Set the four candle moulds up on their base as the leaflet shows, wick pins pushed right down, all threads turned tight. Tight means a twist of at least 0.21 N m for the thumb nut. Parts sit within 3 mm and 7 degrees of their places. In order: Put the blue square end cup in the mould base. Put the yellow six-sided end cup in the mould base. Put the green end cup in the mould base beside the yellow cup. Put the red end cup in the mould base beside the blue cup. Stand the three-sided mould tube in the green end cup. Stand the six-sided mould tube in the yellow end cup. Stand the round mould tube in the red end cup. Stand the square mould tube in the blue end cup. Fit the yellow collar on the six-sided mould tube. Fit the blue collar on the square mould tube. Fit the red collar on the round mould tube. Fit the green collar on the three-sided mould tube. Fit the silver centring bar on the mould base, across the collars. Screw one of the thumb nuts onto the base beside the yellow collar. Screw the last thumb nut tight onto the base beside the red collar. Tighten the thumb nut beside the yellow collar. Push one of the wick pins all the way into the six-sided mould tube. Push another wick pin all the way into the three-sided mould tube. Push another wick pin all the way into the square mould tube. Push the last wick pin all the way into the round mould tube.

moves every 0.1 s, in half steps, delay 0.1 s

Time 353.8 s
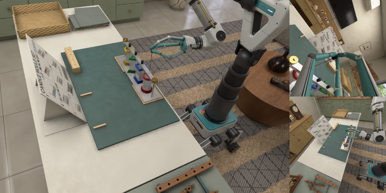C546 R526648471403506476477446581006t500488699i503501698m488507698e552580532

R502510499e512480485
R502510499e512478485
R503510498e510480486
R504510499e510482486
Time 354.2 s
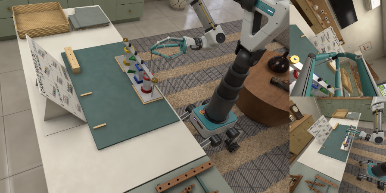C546 R526649470403507476476446581006t500488699i503501698m488507698e554578528

R504510499e510484486
R504510499e514482481
R502510499e516480480
R502510499e513480484
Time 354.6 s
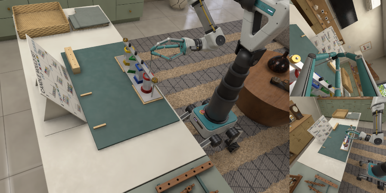C546 R526651471403507476477446581006t500488699i503501698m488507698e556576525

R502510499t501510497m511492496e513482484
hold
hold
Rt501508497m509492496
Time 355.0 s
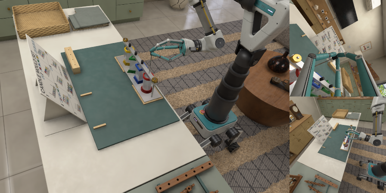C546 R526652470403507476476446581006t500489699i503502698m488507699e558575521

hold
hold
R504504499e503492501
R504506499e509486492
hold
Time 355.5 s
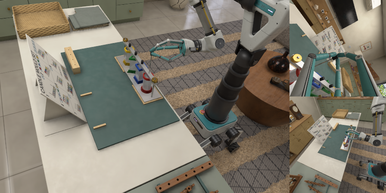C546 R526652471403507476477446581006t500489699i503502698m488507699e559574520

hold
hold
hold
R502512499e504496495
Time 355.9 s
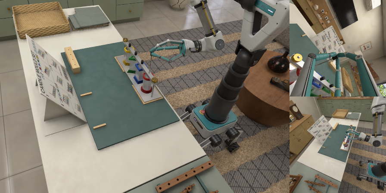C546 R526653471403507476477446581006t500489699i503502698m488507699e560574519

R502520499e509498485
R503530498t501508497m510491495e511504476
R503534498t501509497i492494497m512490495e513506472
R504536499t501510497i490493496m513488494
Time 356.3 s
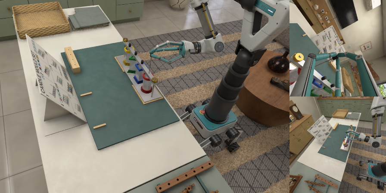C546 R526655470403506476477446581006t500490698i503503699m488508698e561574516

R503534501t501510496i489493495m514488493
R503526501t501510496
Rt501510496
hold
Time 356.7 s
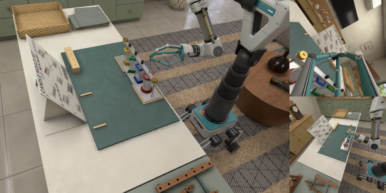C546 R526660470403506476477446581006t500490698i503502699m489508698e562577513

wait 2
R502502499
R502500499t501508498i492495497m510491496
Rt500503499i497498499m503497499
R503500501t500499500i501500500m500501500
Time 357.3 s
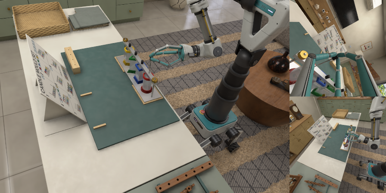C546 R526660470403506476477446581006t500489698i503502699m488508698e562578512

Rt500499500i501501500m499501500
Rt500498500i502501500m499501500
Rt500498500i502501500m498501500
Rt500494500i507504500m495502500
Rt500488500i516509500m490505500
Rt500489501i516509501m491504501
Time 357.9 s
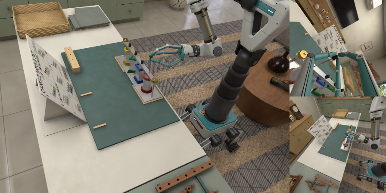C546 R526660471403507476477446581014t500485699i507505699m485510699e562578513

hold
Rm499500500
hold
hold
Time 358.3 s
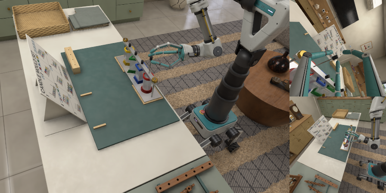C546 R526660471403507476477446581039t500474700i522513700m477513699e562577513

R510498501e504486499
R518496502e512484490
R528490506e527470475
R535484506e539462465
R542474508e545450466
